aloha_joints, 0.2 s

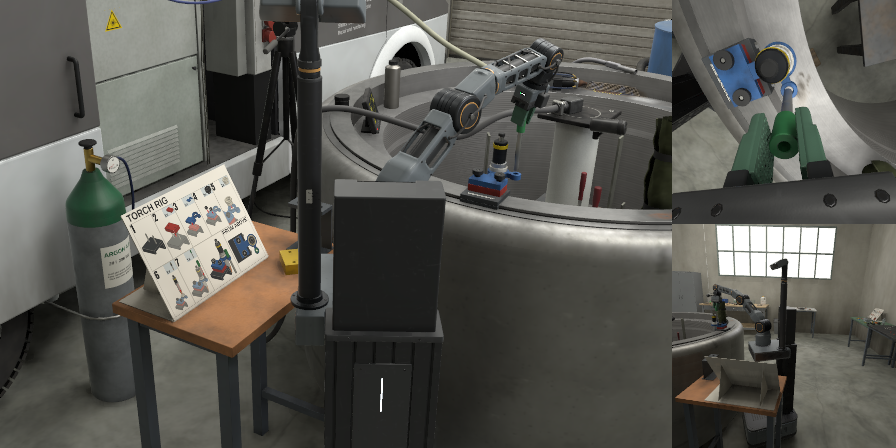R joints 51 40 41 14 102 -97, 443 -394 1260, 16 19 -97, 76 -65 -1, 23. Torso joints 574. Base. Camera -1694 105 1949, 90 0 -43, 1 -100 1
[0.883, 0.705, 0.707, 0.251, 1.775, -1.698, 0.24, 0.574, 0.000, 0.000, 0.000]

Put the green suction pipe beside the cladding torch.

[0.882, 0.693, 0.732, 0.245, 1.755, -1.703, 0.00, 0.574, 0.000, 0.000, 0.000]
